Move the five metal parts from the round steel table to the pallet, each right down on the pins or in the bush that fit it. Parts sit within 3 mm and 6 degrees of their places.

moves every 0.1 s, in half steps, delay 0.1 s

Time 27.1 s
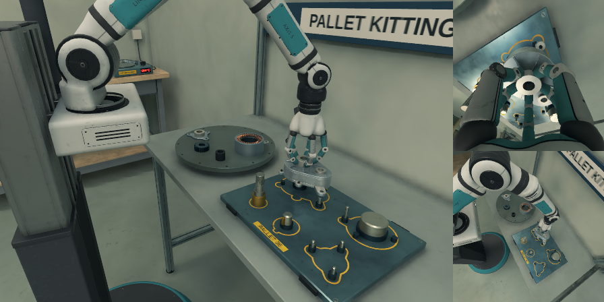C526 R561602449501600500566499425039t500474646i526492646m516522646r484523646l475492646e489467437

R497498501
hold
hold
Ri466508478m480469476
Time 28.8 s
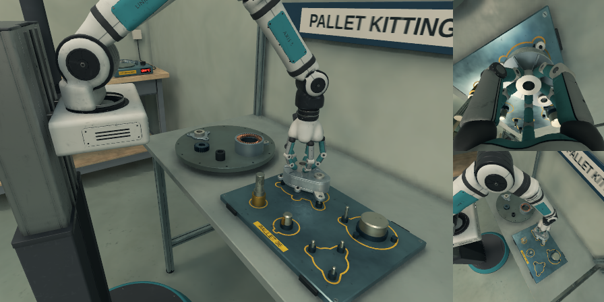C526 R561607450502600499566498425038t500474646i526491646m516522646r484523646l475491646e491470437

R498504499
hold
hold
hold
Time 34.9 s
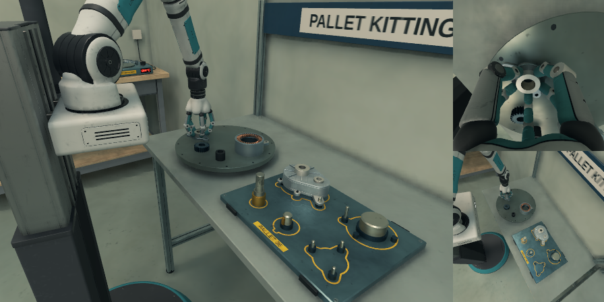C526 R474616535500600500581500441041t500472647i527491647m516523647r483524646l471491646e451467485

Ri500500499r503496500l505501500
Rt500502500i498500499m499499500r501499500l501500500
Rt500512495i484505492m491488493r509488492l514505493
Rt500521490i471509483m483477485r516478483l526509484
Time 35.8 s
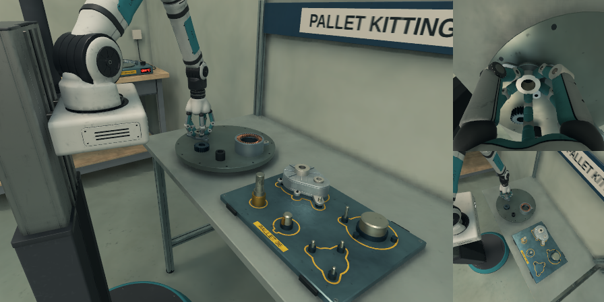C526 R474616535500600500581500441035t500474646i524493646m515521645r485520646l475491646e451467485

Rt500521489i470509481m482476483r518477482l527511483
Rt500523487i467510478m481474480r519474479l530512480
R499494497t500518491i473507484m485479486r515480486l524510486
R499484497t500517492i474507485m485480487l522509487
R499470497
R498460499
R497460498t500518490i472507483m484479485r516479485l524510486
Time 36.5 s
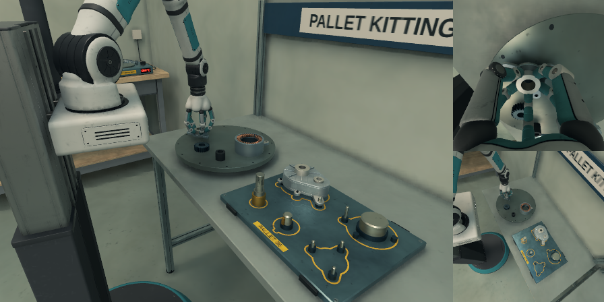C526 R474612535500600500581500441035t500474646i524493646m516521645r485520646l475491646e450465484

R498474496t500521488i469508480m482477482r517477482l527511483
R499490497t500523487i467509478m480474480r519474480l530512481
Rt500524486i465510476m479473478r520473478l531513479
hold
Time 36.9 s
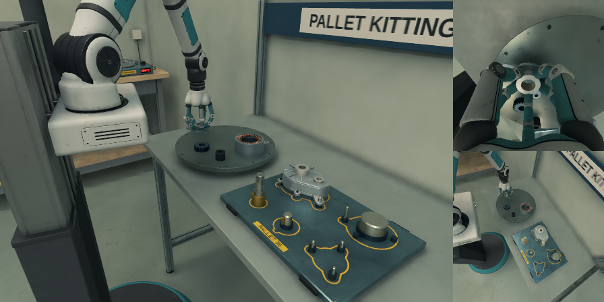C526 R474608535500600500581500441035t500474646i524493646m515521645r485520646l475491645e449462481

R499494497500498500500i465509476
R503476492500496500500
R507458483502492501500
R518446459502486501500
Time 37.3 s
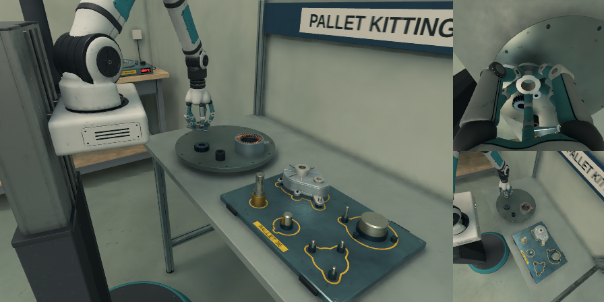C526 R474605534500600500582500443035t500474645i524493646m515521645r485520646l475491645e449461480

R532444435500482500500
R544452417500480500500
R548466407500478500500
R551478404498476499500
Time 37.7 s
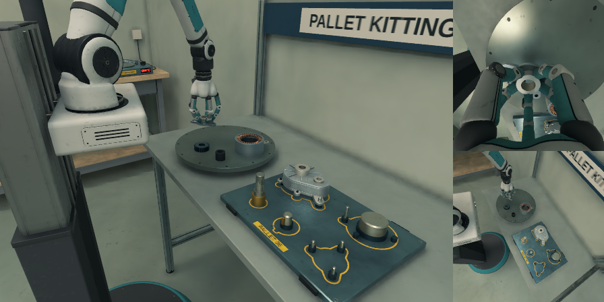C526 R481595522500600501588501453035t500474645i524493646m515521645r485520646l475491645e449452467

R551484404498476499500
R552490402497476501500
R553494401498474499500
R553496401500474500500
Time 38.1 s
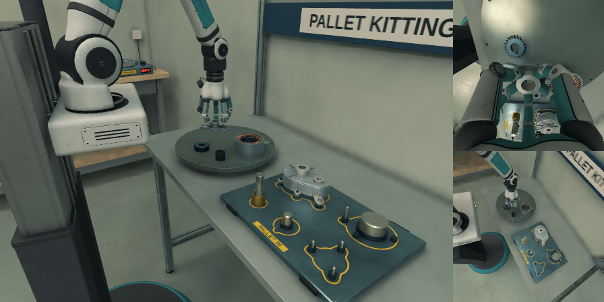C526 R494592499499600501596501472035t500474645i524493646m515521645r485520646l475491645e451448456

R552496402500474500500
R552498402498474499500l530514479
R553498401498472499500
R553498401498472499500
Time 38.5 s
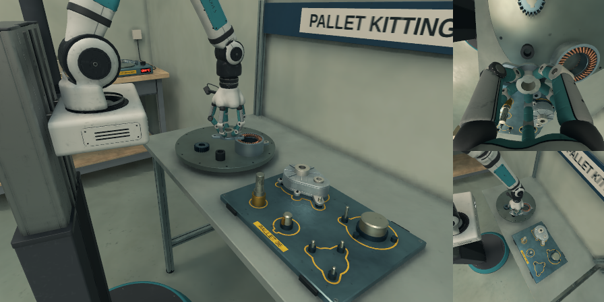C526 R505592478499600501600501492035t500474645i524493646m515521645r485520646l475492645e455446446

R553498401498472499500
R552498402498472499500
R552498402498472499500
R553500401498472499500
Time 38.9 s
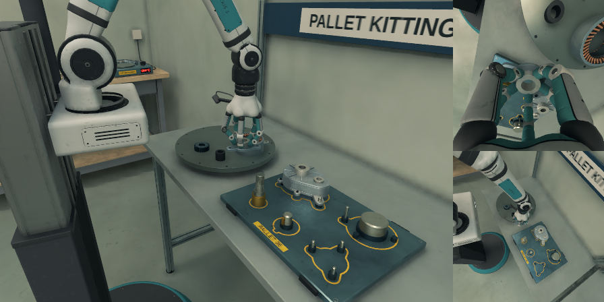C526 R517591456499600501599501514035t500474645i524493646m515521645r485520646l475492645e460446438

R553500401498472499500i465508476m478473478
R553498401498472499500
R554498402499472502500
R553498401499472502500
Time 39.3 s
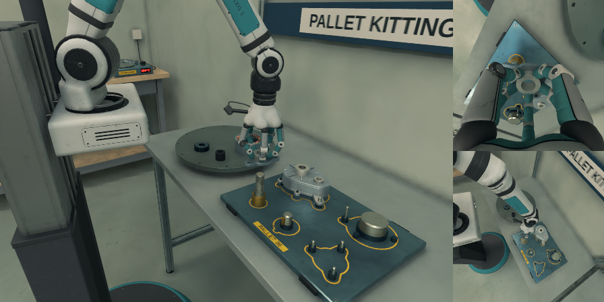C526 R528591435499600501594501534035t500474645i524493646m515521645r485520646l475492645e465448430

R554500402498472499500
R552500402498472499500
R552500402498474499500
R553502403498474499500
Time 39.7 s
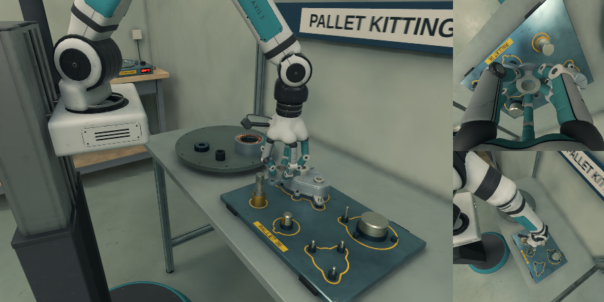C526 R540592414498600501585501553035t500474645i524493646m515521645r485520646l475492645e472452421

R553506403498476499500
R551512404498476499500
R549516405500476500500i464508475r520474479l530515480
R550526408500478500500
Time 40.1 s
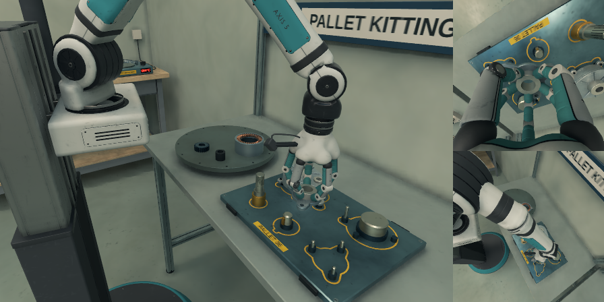C526 R552594392498600500573501568035t500474645i524493646m515521645r485520646l475492645e480459412

R547538413498478499500
R535556430498480499500
R526566450499482497500
R513558473499488497500
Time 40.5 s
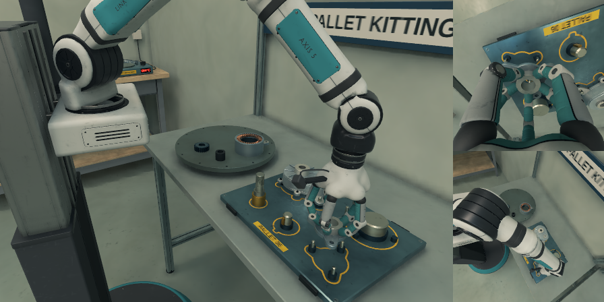C526 R561605375498600501561501579035t500474645i524493646m515521645r486520646l475492645e490472402

R504538491498494499500
R499518502
hold
hold
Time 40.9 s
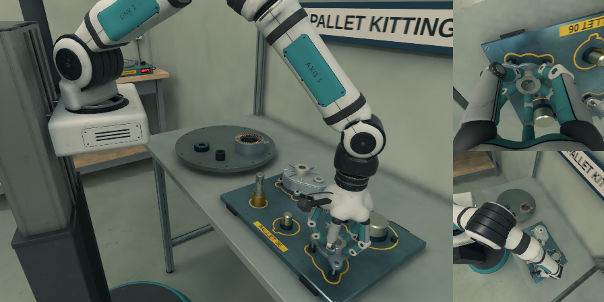C526 R562612373498600500557501582035t500474645i524493646m515521645r486520646l475492645e494480399

hold
hold
Rm477474478
R498496503
R497496505
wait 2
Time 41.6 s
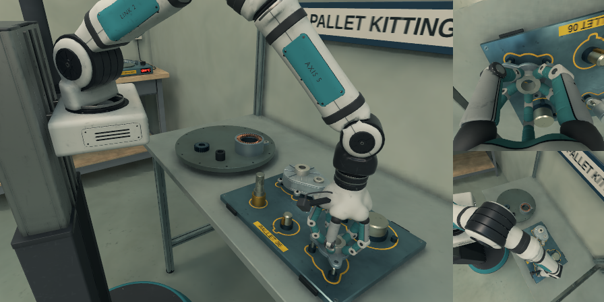C526 R562612373498600500557501582035t500474645i524493646m515522645r485520646l475492645e494479399

hold
R496498499501502498500
R494500498502502497500
R496502499
R497506501
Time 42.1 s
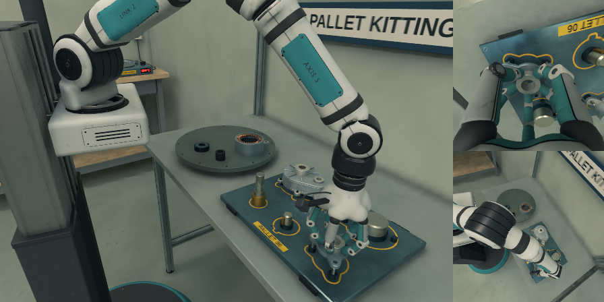C526 R562613373499600501558500581035t500474645i524493646m515522645r485520646l475492645e494479399

R497508501
R497510501
R498514499
R497518501
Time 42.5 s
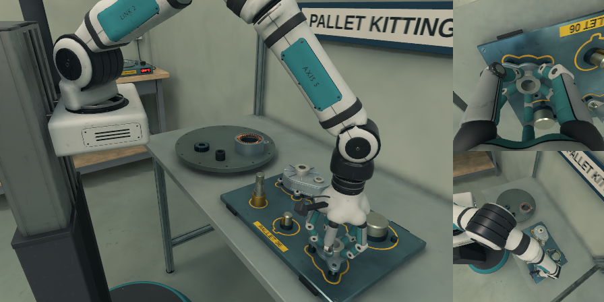C526 R562615373500600501558499581035t500474645i524493646m515522645r485520646l475492645e494480398

R497512501
R499506502
hold
hold
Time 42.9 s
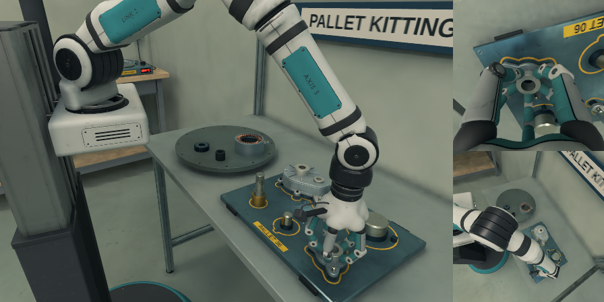C526 R562618373500600501558499581035t500474645i524493646m515522645r485520646l475492645e495483398

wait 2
Rt500512494i480504489m487485490r511486491l516508491
Rt500501500i499500500m500499500r500499500l501500500
Rt500499500i501500500m500501500r500501500l499500500
R497498501
R497498501t500500499m500500499r500500499
R497494501t500499500i500500499l500500499
R496478502t500495500i504498500m502503500r497503500l496499500
R495456504t500490500i511495499m506508500r494509500l491497500
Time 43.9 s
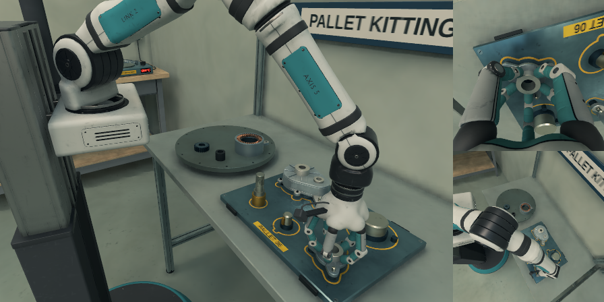C526 R562618373500600501558499581041t500472646i526493646m517524646r484523646l472491646e495482398

R489432517t500488500i513495500m508510500r492512500l487496500
R478420533t500488501i513495501m508510501r492511501l488496501
R463426555t500490501i511496501m507509501r493509501l490497501
R451440573500500500500
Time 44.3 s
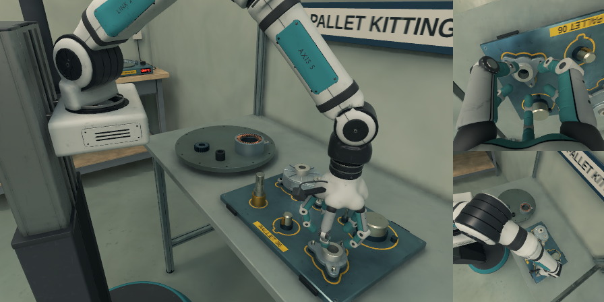C526 R560605377500600501558499581065t500459646i538488646m524533646r476533646l461487646e490472401

R445458586
R441470591
R440480592
R441486591
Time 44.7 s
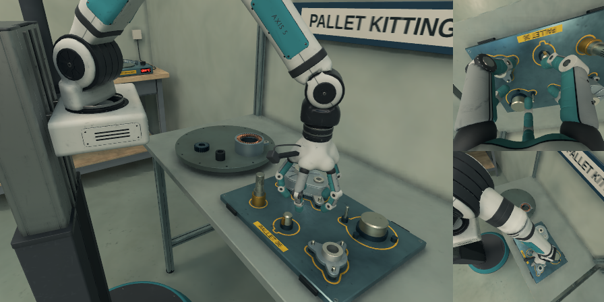C526 R548595394500600500558499581078t500453647i545485647m528538647r472538647l456485647e480459411

R441492591
R440496592
R440498592
R438498591
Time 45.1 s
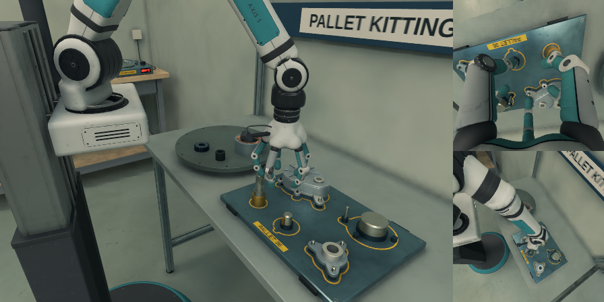C526 R536594415500600500558500581078t500453647i545485647m528538647r472538647l455485647e471452421

R438498591
R441498591
R441498591
R441498591
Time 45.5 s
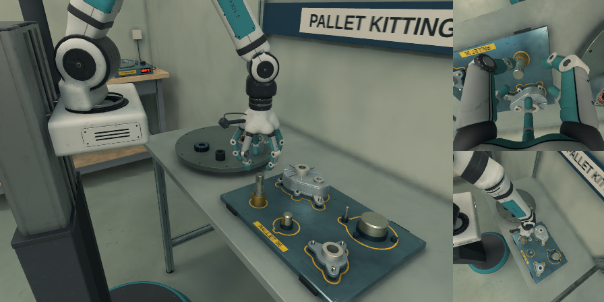C526 R523593435500600500558500581078t500453647i545485647m528538647r472538647l455485647e464448429

R438500591500500500500
R438498591
R441498591
R443500592
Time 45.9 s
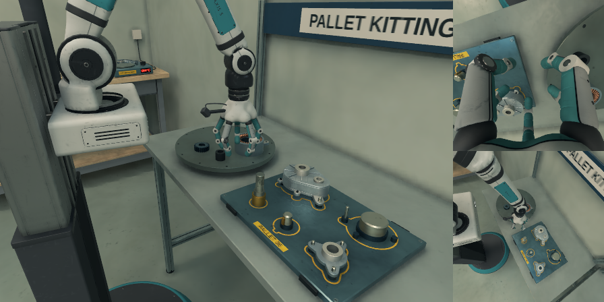C526 R510593456501600499558500581078t500453647i545485647m528538647r472538647l455485647e457445437

R441502591
R441502591
R441506591
R441510591
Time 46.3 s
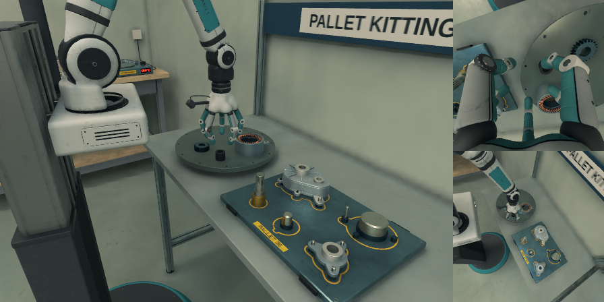C526 R497594476501600499558500581078t500453647i545485647m528538647r472538647l455485647e452445446

R444516590
R446526587
R450538577
R459548564
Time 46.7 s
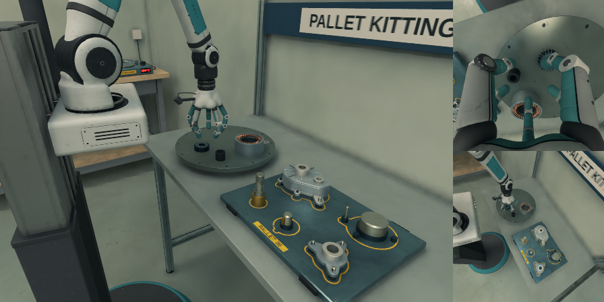C526 R484598496501600499558500581078t500453647i545485647m528538647r472538647l455485647e450448457

R476546539
R490536515503502499500
R498520503
hold
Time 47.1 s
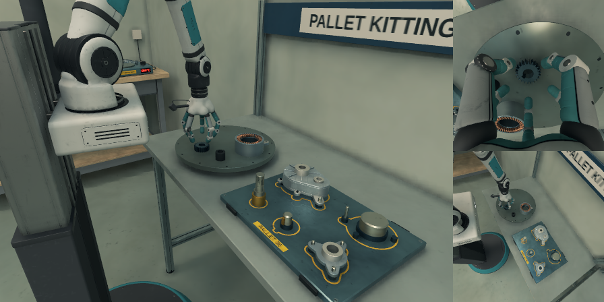C526 R478608505501600500559500581078t500453647i545485647m528538647r472538647l455485647e452454468

hold
R499498497
hold
hold
R501498496
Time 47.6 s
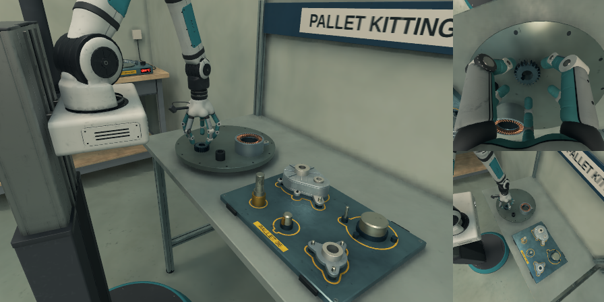C526 R478608506501600500559499581078t500453647i545485647m528538647r472538647l455485647e453454468

R500500493
hold
R499498497
hold
hold
